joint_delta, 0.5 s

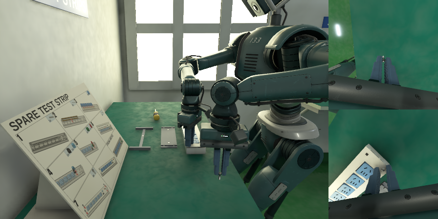R joints 77 -12 -97 76 -101 84 -60, 362 151 46, 0 -1 -100, 51 86 -1, 15. L joints 73 93 -88 124 -97 77 114, 310 400 87, 0 -1 -100, 99 -13 0, 8. Torso joints 387. Base. Camera 453 887 402, 0 -96 -30, -100 0 0

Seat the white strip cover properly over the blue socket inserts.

R506504509509507512547542 L500500500500500500500492 B500500500
